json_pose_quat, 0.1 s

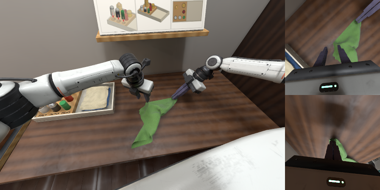R 461 -338 831, 14 47 -87, -98 17 -7, 2. L 482 -144 871, 19 -24 -95, -72 -70 3, 44. Base. Head -19 49. Camera 144 -25 1305, 62 -21 -75, -32 -95 0
{"right": {"position": [0.461, -0.338, 0.831], "rotation": [0.213, -0.632, 0.733, 0.136], "gripper": 0.002}, "left": {"position": [0.482, -0.144, 0.871], "rotation": [0.076, 0.911, -0.381, 0.136], "gripper": 0.044}, "base": [0.000, 0.000, 0.000], "head": [-0.329, 0.850]}

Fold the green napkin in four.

{"right": {"gripper": 0.000}, "left": {"position": [0.478, -0.134, 0.873], "rotation": [0.081, 0.883, -0.444, 0.126]}, "head": [-0.327, 0.850]}
